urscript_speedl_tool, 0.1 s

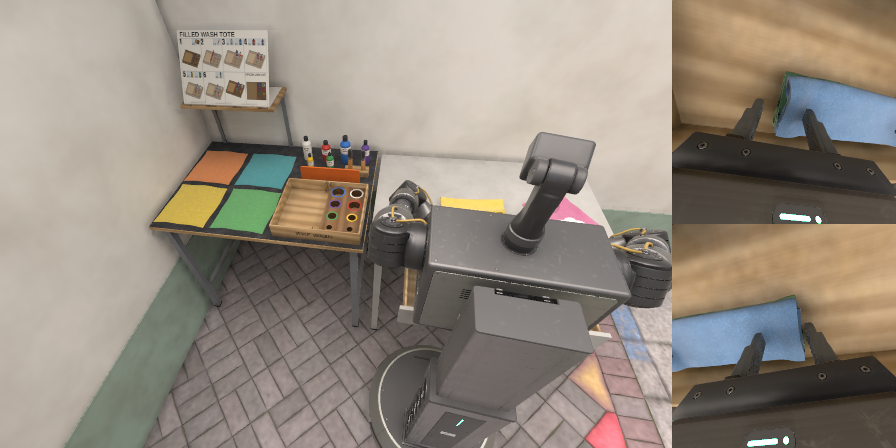R 600 1156 586, -11 99 2, 98 11 -16, 56. L 364 1155 625, 11 99 -2, 98 -11 -17, 56. Base. Camera 1855, -4 74 67, 100 6 0

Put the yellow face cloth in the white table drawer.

speedl(in_tool([-0.003, 0.005, -0.027, 0.00, 0.00, 0.00]), a=5) # right
rq_move(125) # right
speedl(in_tool([0.002, -0.003, -0.028, 0.00, 0.00, 0.00]), a=5) # left
rq_move(126) # left
set_base([0.000, 0.000, 0.00])
